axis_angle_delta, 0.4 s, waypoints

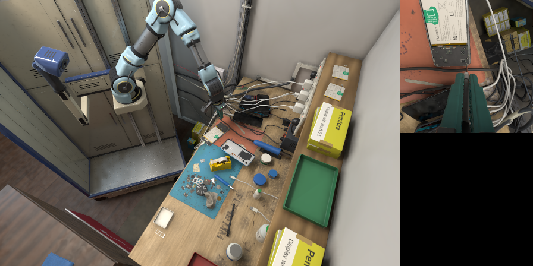R 606 -363 73, 20 7 -98, -33 95 0, 7. Camera 317 -1052 970, 14 56 -82, 96 -28 -3

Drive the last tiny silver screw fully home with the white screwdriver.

position: 0.0 -0.1 0.3; rotation: 0.01 0.01 1.00 9.5; gripper: 0.0
